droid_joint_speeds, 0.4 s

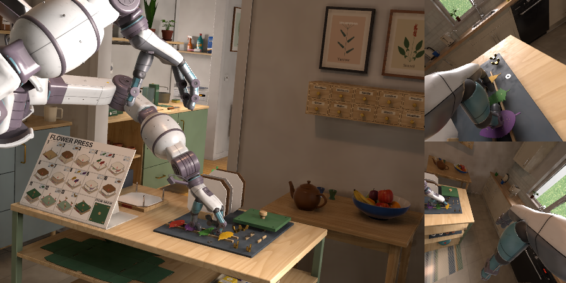R joints 96 105 -40 124 -79 88 -157, 392 -514 532, 1 -1 -100, 100 0 1, 119, tips 21 -14 152, 30 130 154, 6 130 155. L joints 104 28 -118 95 59 -30 43, 713 -43 14, 0 0 -100, -69 72 0, 22, tips 24 -29 133, 25 -88 135, 8 -55 93. Torso joints 532. Base. Camera 69 -1783 687, 34 92 -18, 94 -33 8

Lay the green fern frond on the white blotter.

[0.00, 0.00, 0.00, 0.00, 0.00, 0.00, 0.00, 0.00, 0.000, 0.000, 0.000, 0.000, 0.000, 0.000, 0.000, 0.000, 0.000, 0.00, 0.00, 0.00, 0.00, 0.00, 0.00, 0.00, 0.88, -0.001, -0.014, 0.000, 0.003, 0.017, 0.000, 0.000, 0.000, 0.000, 0.000, 0.000, 0.000, 0.000]
